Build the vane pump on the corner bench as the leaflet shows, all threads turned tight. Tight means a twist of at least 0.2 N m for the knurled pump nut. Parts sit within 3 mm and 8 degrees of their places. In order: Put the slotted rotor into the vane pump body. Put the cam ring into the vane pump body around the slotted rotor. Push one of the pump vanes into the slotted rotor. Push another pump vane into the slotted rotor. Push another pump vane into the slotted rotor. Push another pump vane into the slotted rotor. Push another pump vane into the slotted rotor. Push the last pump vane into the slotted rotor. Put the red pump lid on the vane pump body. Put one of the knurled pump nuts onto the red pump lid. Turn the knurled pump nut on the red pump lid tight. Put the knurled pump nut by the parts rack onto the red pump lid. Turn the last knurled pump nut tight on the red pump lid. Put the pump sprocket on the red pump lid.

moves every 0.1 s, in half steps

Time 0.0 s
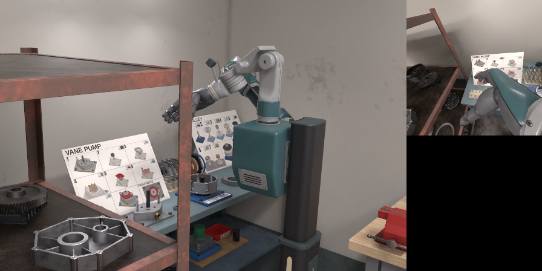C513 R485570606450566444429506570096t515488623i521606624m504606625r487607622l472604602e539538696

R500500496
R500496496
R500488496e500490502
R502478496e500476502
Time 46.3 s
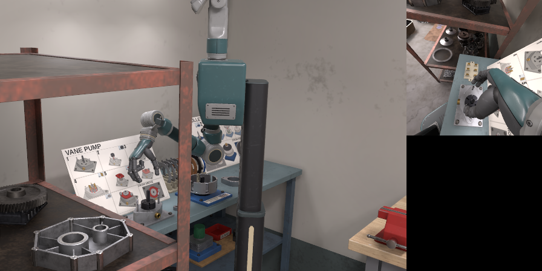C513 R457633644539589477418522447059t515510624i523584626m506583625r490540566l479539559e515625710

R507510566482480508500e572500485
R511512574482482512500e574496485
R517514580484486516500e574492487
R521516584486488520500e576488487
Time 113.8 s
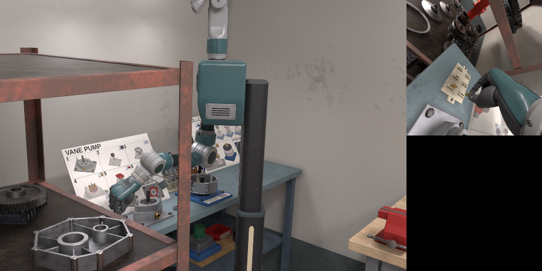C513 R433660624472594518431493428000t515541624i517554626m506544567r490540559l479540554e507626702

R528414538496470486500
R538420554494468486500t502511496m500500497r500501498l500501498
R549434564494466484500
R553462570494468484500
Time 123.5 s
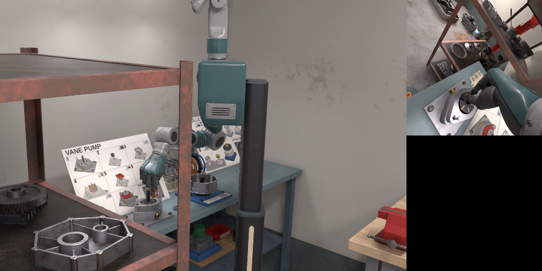C513 R461649645488599499470495405000t515537625i517550625m507545563r490542556l478541551e517615735

R502516502500498498500
hold
hold
Rt502513495i501494497r499501500
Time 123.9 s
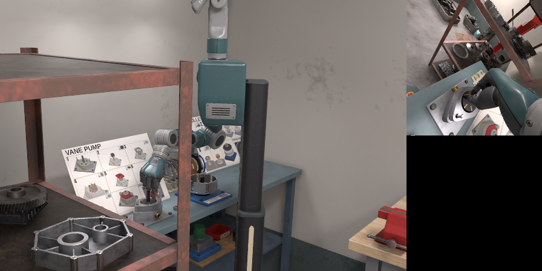C513 R462651645489599499471495404000t515537625i517550625m507545563r490542556l478541551e517614736

hold
hold
hold
hold
R500502500502506500500
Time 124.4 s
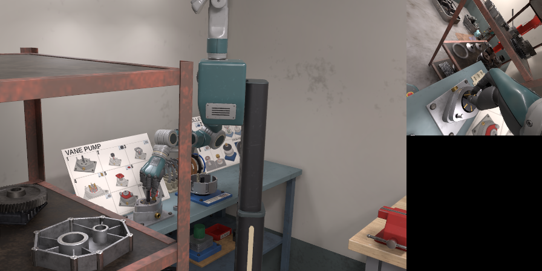C513 R461651645489599499471495404000t515537624i517550625m507545563r489543556l478541551e517614736

R500504500504514500500
R500506498506516498500
R502508498504512500500
R500508498504506502500
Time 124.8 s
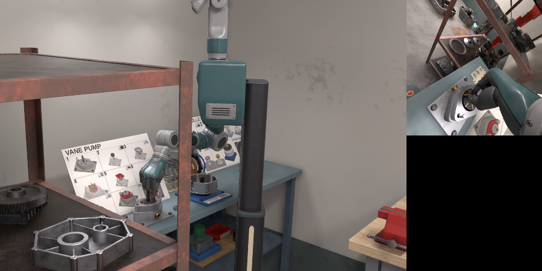C513 R461652645490599502463498407000t515537624i517550625m507545563r489543556l478541551e520616733

R502508498502502506500
R502506498502500512500
R502504498504500518500
R504502498504500520500
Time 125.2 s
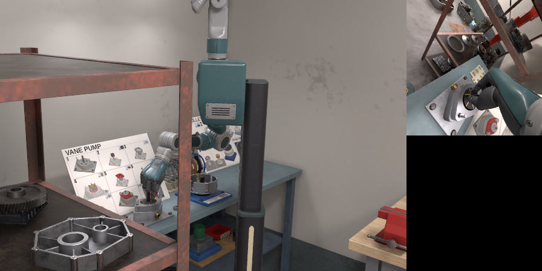C513 R461653646482598505461498408000t515537624i517550625m507545563r489543556l478541551e523616733

R508504496504500520500
R508504496504500518500i501495497
R506504496504500516500
R504502498502500510500
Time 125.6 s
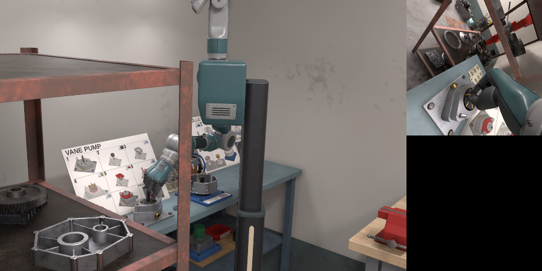C513 R462654645471595507461495408000t515537624i517550625m507545563r489543556l478541551e529615732

hold
hold
hold
hold
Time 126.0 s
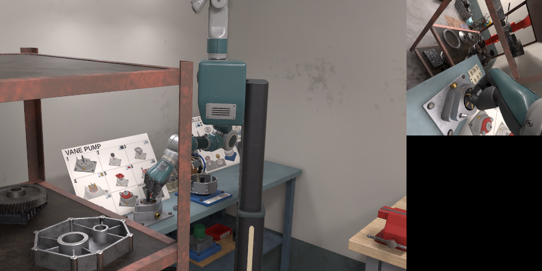C513 R462654646468594508462495408000t515537624i517550625m507545563r489543556l478541551e530615732

hold
R502502498500500504500
R502504498502500506500
R504506496502500510500
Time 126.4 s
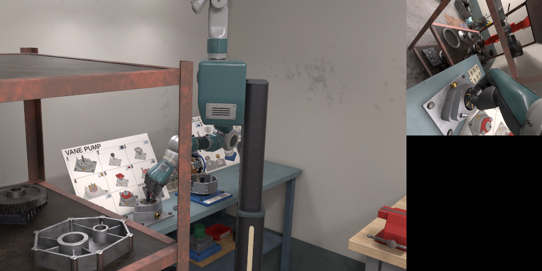C513 R462654646465593509462494408000t515538624i517550625m507545563r489543556l478541551e531615732

R504508496502500510500t502510497i501496499
R504508498502500510500t501504499i500499500
R504504498502500508500t500499500i500501500
R504502496502500506500t500498500
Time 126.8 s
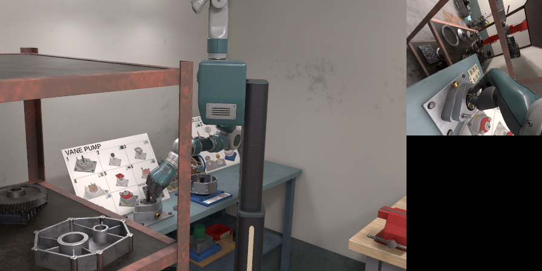C513 R462656645459591510462493408000t515536625i517551625m507545563r489543556l478541551e535615731

Rt500498500i500501500
Rt500498500i499504501
R500498500t500496500i498509502m500500502r500499501l500499501
R498488498t501491499i498517500m500499506r500499504l500499504
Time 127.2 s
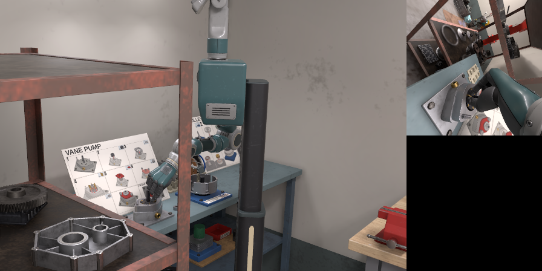C513 R462655645459591510462493408002t515532625i516553626m507545564r490542557l478541552e536615731

R496474494t500493500i498513500l500499503
R486454484t500498500i499506499m500500506r500499507l501499506
R476438476t500503500m500501504l501499504
R468430470t500505500r500499505l501499504
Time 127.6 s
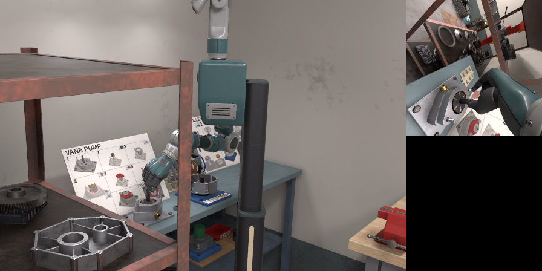C513 R459645642459590510462493408010t515529624i515563626m507544571r490541564l478539558e532617728

R468430468i500499500m500500502
R474446476m499500502
R484466484
R492486492m500500502
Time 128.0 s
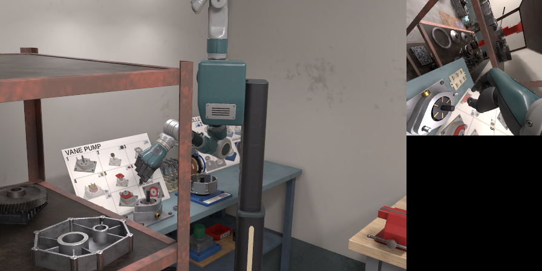C513 R454635638459591510462493408007t515531624i515562626m506544573r490540566l479539559e523622720

hold
R502500498m500499501
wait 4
R500500494500498500500
R500500488498494500500
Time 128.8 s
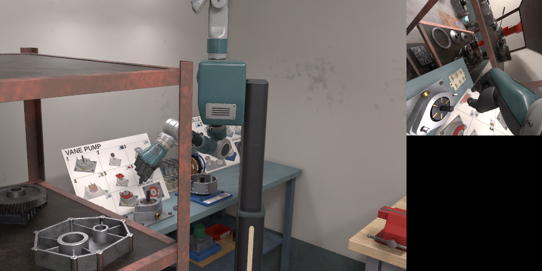C513 R454635638459591510463493408006t515531625i515562626m506543574r490540566l479539559e522622719

R498500480496490500500e474498508
R498500474496486500500e460496514
R498500470496482498500e448494516
R498500468496480498500e440490519
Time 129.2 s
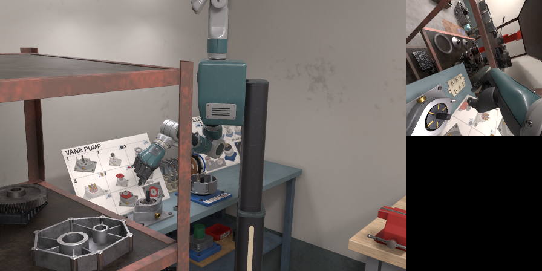C513 R453635634458591504470491405006t515531625i515562626m506543574r490540566l479539559e515622721

R498502466496476498500e430486523
R500504468498474496500e424480525
R498506474498474494500e418474527
R496508480500476492500e414466531
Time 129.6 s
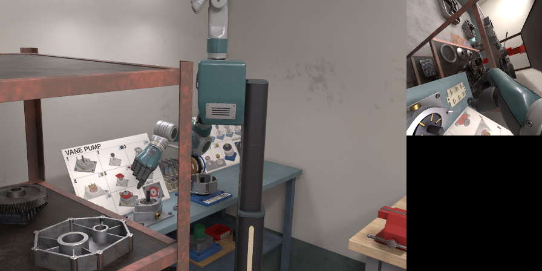C513 R452635626461592494489489401006t515531625i515562626m506543574r490540566l479539559e499618726

R494512490502476490500e410458533
R490512498504478488500e410448533
R484512508506482486500e414440533
R478510516506486484500e418432533
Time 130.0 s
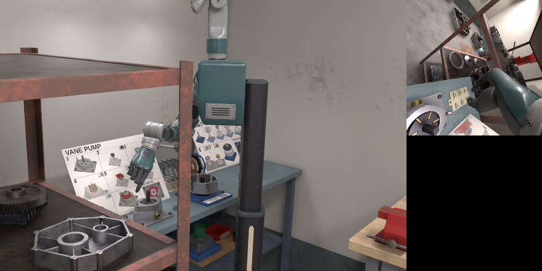C513 R450638626469595491504492400006t515531625i515562626m506543574r490540566l479539559e481608732

R472508526508492484500e424426533
R466504534508496484500e430422533
R460498538510500484500e436418531
R454492542508504484500e446418528
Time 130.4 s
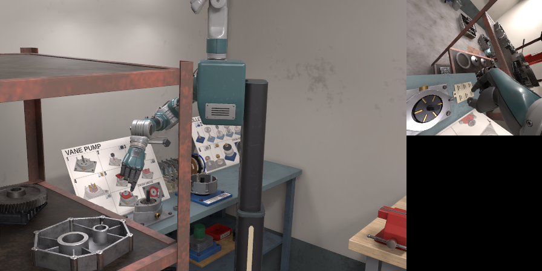C513 R444640633481598496508497400006t515531625i515562626m506543574r490540566l479539559e466592739

R450486544508508486500e456418528
R448482546506512488500e466420526
R448478544506514488500e474424524
R450474540504516490500e480430520
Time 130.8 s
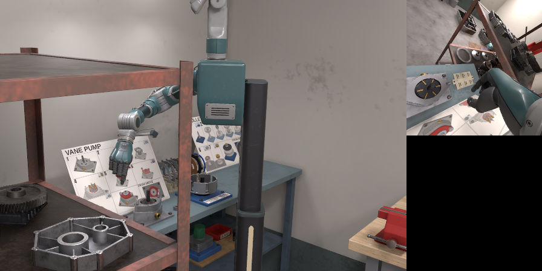C513 R433636643490600501500501400006t515531625i515562626m506543574r490540566l479539559e458575744

R454472536502516492500e486436520
R460472532502516494500e490444516
R464476528500514494500e494452514
R472478522500512496500e496462510
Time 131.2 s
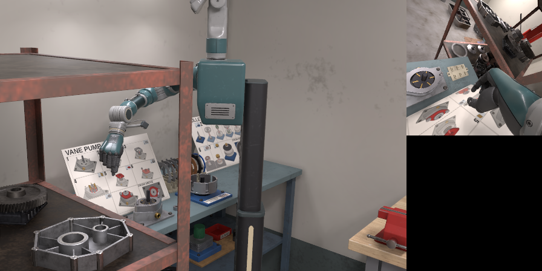C513 R424631651496600503489503401006t515531625i515562626m506543574r490540566l479539559e456563748

R478482516500508498500e498474506
R486488510500506498500e502484508
Re500492502
R502498498
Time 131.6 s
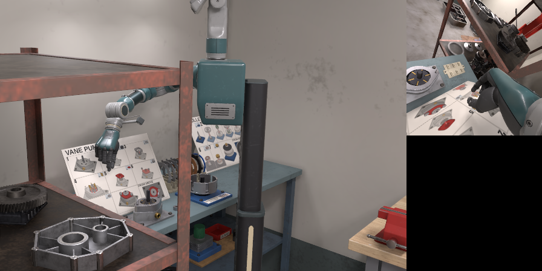C513 R421629654498600503485503401006t515531625i515562626m506543574r490540566l479539559e456559749

hold
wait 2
Rt500499500i500501500
Rt500491502i500511502m500501510
Rt500476502i502526502m499510530
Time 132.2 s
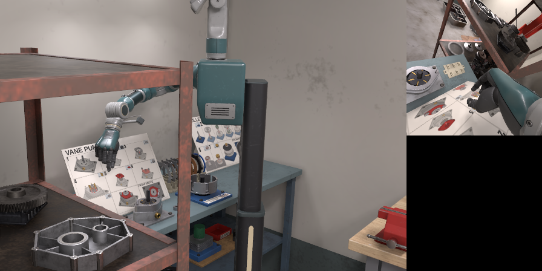C513 R421629653498600503485503401014t515527626i515568627m506543580r490540566l479539559e456559749

Rt500464500i504532501m498538547
Rt500465497i507531497m499552540
Ri506520496m501546521
Ri505511497m502528503
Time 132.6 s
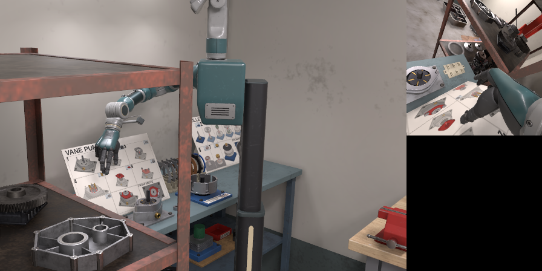C513 R421629653498600503485503401090t515491624i521602625m505591626r490540566l479539559e456559749

Rm502515499
Ri501503499
R502494498t500509501i500495500m500493500
R500482500500502502500t500515501i500489500m500488500
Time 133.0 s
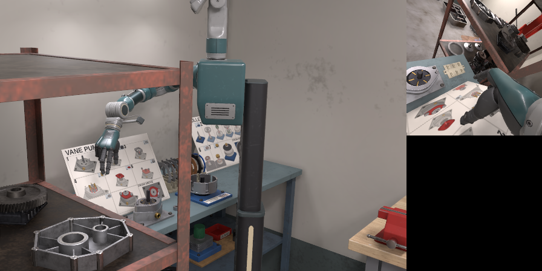C513 R421628653498600503485503401093t515493624i523601626m506600625r490540566l479539559e456559749

R496462502500504502500t500515501i500489500m500488500
R490438506502508502500t500513500m500488500
R478418512502510502500t500513500i500493499m500488500
R464410522502510504500t500514500i500488500m500488500
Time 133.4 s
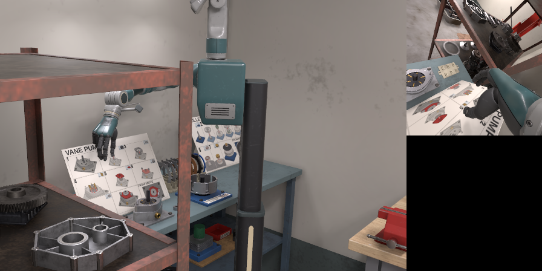C513 R417614656496600504479503402061t515510624i523589625m506584625r490540566l479539559e457554751

R450412532500512504500t500506500i500487500m500489500
R438422541500512504500t500503500i500489500m500495500e508462512
R428440549500510502500t500502500i500495500m500496500e504470506
R420462555500510502500i500497500
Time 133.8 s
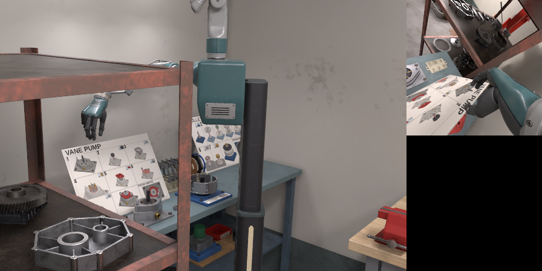C513 R403600666494600505472503404045t515516624i523577625m506576625r490540566l479539559e458546754

R419490557500512502500t500501500i500499500
R419520557500512502500t500505499i500496499m500496499r500500499l500500499
R426546555500510502500t500501500i500499500m500499500r500500501l500500501
R436568549500510502500t500505500i500498500m500498500r500500499l501500500
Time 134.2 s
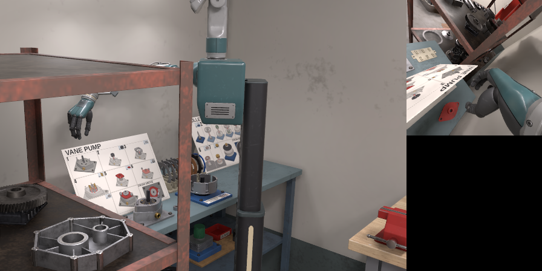C513 R386606678494600504464502407040t515519624i523574625m506574625r490540566l478539559e458549753

R446582540500510504500t500499501i500501501m500502501r500500501l501500501e490534486
R454590534500510502500t500499500
R462594530498508502500
R472594524498508502500
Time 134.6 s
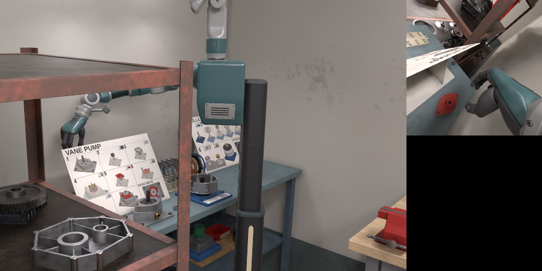C513 R377622684494600504459501409041t515519624i524575626m506575626r490540566l479539560e456557749

R482594516
R492590506500504502500e492544476
R498588502e494542476
R500586500e496542474
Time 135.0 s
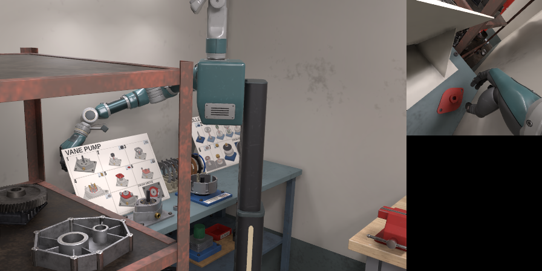C513 R375644687494600503456500410042t515518624i524575626m506575626r490540566l479539560e455567745

R502584498
R502574498
R502562498
R502548498
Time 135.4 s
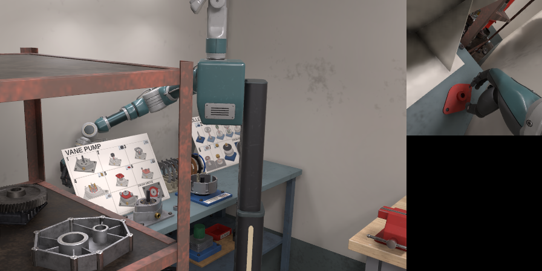C513 R375658687494600503456500410042t515518624i524575626m506575626r490540566l479539560e454576739

R502534498
R502520498
R502510498
hold
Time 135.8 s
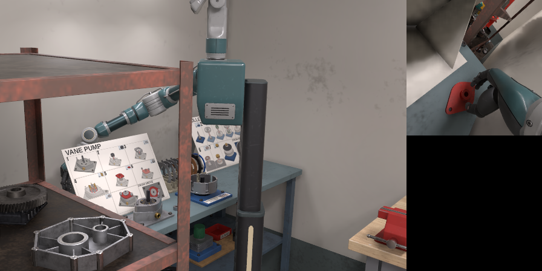C513 R375664687493600503456500410042t515518624i524575626m506575626r490540566l479539560e454579737

hold
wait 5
R504496498
hold
hold
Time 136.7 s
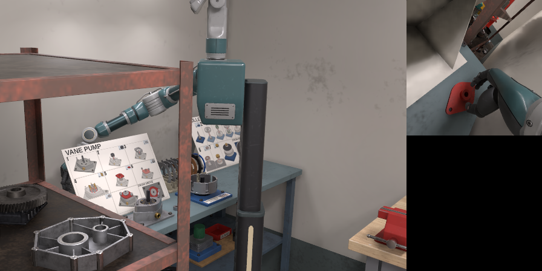C513 R375664687493600503456500410042t515518624i524575626m506575626r490540566l479539560e454579737

hold
R500510494
R500522492502500500500
R502532490
R502534494t500503500i500496500m500497500
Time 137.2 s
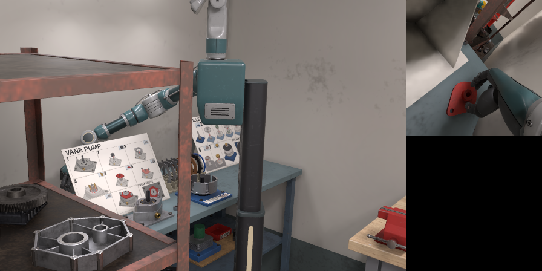C513 R374668686494600504456500410042t515518624i524575626m506575626r490540566l479539560e454581734

R502528496t500505500i500494500m500494500
R502514498i500494500
R502506498t500504500i500494500m500494500
Rt500504500i500494499m500494499
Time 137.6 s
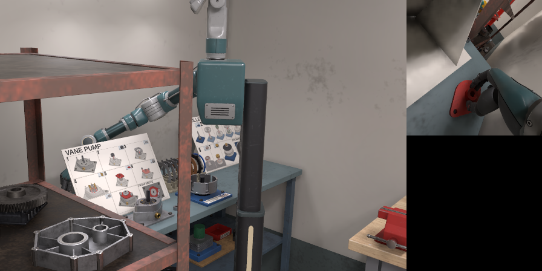C513 R374672686494600503456500410031t515523624i524569626m506569626r490540566l479539560e454584731

Ri500498499m500494499
R504498498t500504500m500497500
Rt501508498i499495499m500497499r500500499l500500499
Rt502517495i499490498m499493497r500500497l500500497
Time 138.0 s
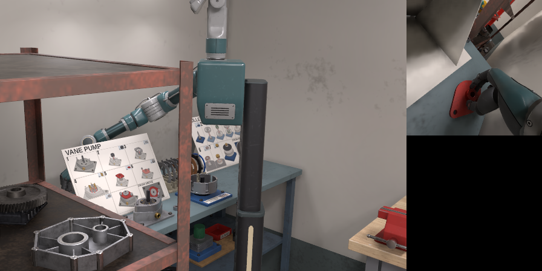C513 R374672686494600503456500410027t515525624i524567625m506566626r490540566l479539560e454584731

Rt502517495m499492496l501500497
Rt501517495i499489497m500491496r500500497
Rr500500497l501501497
Rt501517495m500492497
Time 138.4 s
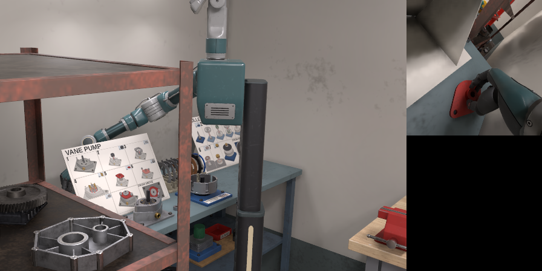C513 R374672686494600503456500410024t515526624i524565625m506565625r490540562l479539556e454584731

R502494498r500500497
R502484498r500501497l500500498
R502468498
R502438496t502520494i498488497m500491497r500501497l500500498e496462530
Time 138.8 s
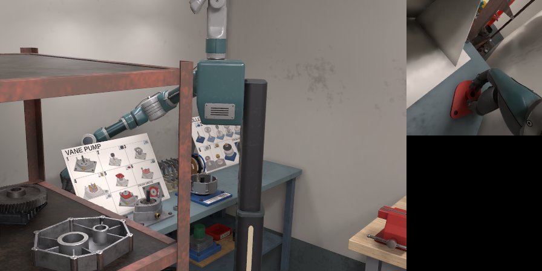C513 R374670685494600503456500410024t515526624i524565625m506565625r490541559l479540553e454583733

R504412496t502523493i498487496m500489496l500501498e496446540
R504396496t503524492i497486496r500501498e496444540
R504394496e500444536
R504392496r500501499l500501499e500444532
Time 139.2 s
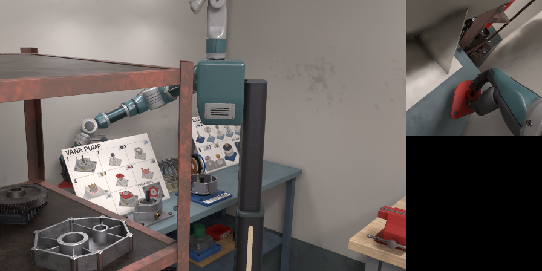C513 R374651685493600504456501410023t515526624i524565625m506565625r490542557l478541551e454571742

R504392496498500500500r500501499e500446528
R504394496e502450524
R506392496e500452520
R514390494504498500500e506448522
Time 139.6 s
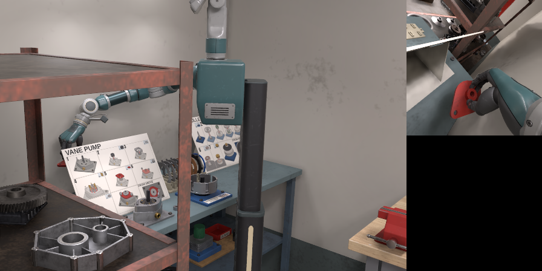C513 R374629685493600503456500410023t515527624i524565626m506565625r490543556l478541551e455560748

R524388492506498502500e510446524
R534388488508498504500e516446526
R544392484508498504500e514446522
R554398474508498504500
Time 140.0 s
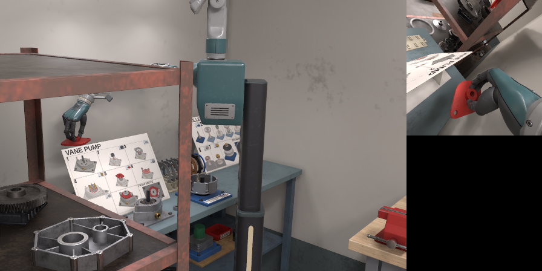C513 R380606684490599509457504410023t515527624i524565626m506565625r490543556l478541551e458548753

R564410465506498502500
R578430453506498502500
R589456443
R595488439504498500500
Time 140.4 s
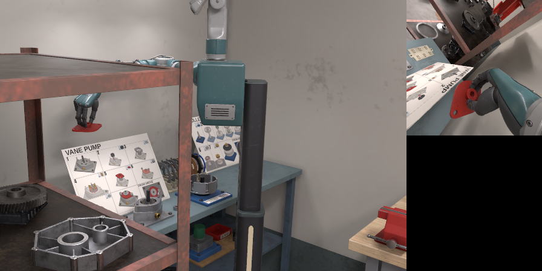C513 R393592677488598513458507410023t515527624i524565626m506565625r490543556l478541551e461541756

R595514437502496500500e502496502
R593538439e496504496
R591550443500498500500
R590562449500498498500
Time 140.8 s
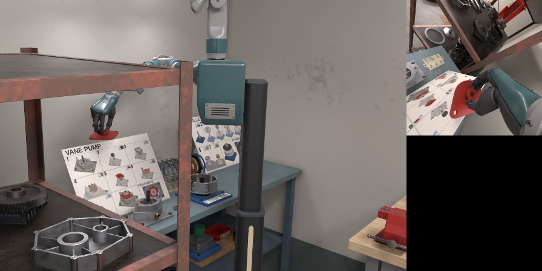C513 R414598664487598514459508409023t515527624i524565626m506565625r490543556l478541551e461542756

R586566453500496498500
R582570459498496496500
R582572461496496496500
R582576465496498496500
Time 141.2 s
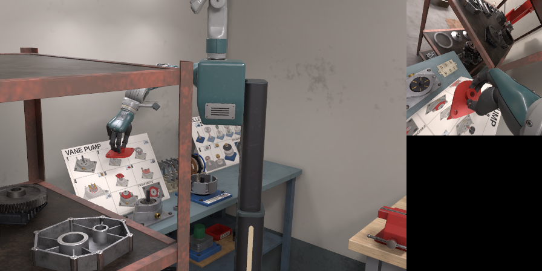C513 R431612655489599512462507408023t515527624i524565626m506565625r490543556l478541551e458551753

R582578469494498496500
R576576473494498496500
R570572477494496496500e516562494
R562562481494496498500e518552496
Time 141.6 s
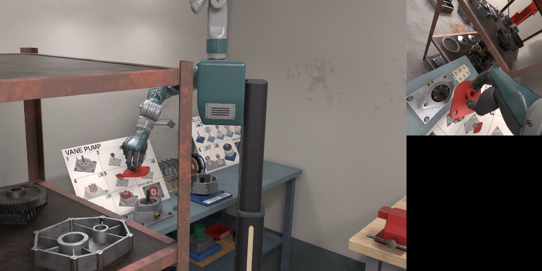C513 R447628649491599507463504407023t515527624i524565626m506565625r490543556l478541551e460566751

R554554486494498498500e520544500
R542542490496498498500
R532534492496498498500
R518522496498500498500
